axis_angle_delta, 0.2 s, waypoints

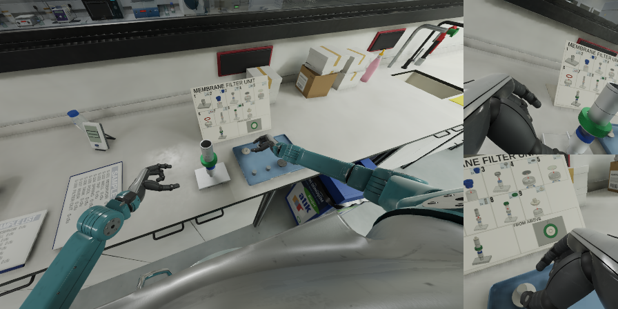R 540 -300 75, 44 63 -64, 82 -58 -1, 23, tips 15 20 124, 16 72 125, 6 43 74. L 429 85 175, 17 -85 -50, -98 -19 0, 51, tips 15 -2 124, 15 -92 125, 6 -44 74. Base. Camera 92 -25 653, 59 -20 -78, -33 -95 0

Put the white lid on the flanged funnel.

right position: 0.4 -0.7 -1.6; rotation: -0.59 -0.74 0.33 0.2; gripper: 1.8; thumb: 0.0 0.2 0.0; index: 0.0 -0.1 0.0; middle: 0.1 0.0 0.0
left position: 0.0 -0.1 0.0; rotation: -0.69 -0.39 0.61 0.5; gripper: 5.2; thumb: 0.0 0.0 0.0; index: 0.0 0.0 0.0; middle: 0.0 0.0 0.0
base: 0.0 0.0 0.0
